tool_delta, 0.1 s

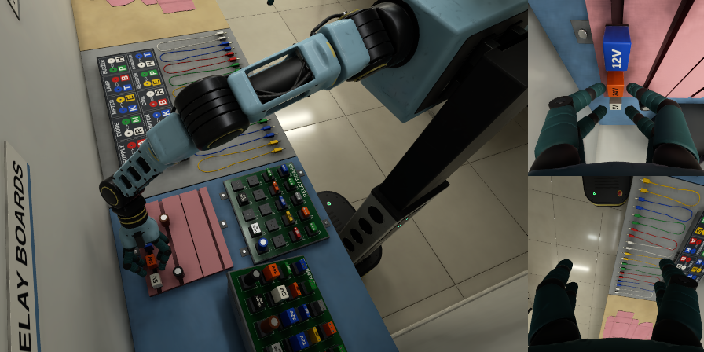R 112 502 894, 0 100 0, -83 0 -55, 112, tips 19 -66 131, 19 66 131, -19 66 131, -19 -66 131. L -194 827 241, 18 87 -46, 93 0 37, 27, tips 19 21 131, 19 -22 131, -19 -21 131, -19 21 131. Base. Camera 1684, 8 85 52, 100 -10 0

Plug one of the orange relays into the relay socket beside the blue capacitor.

R500500500 L501499502499500499501t500500500i500500500m500501500r500500500 B500500500
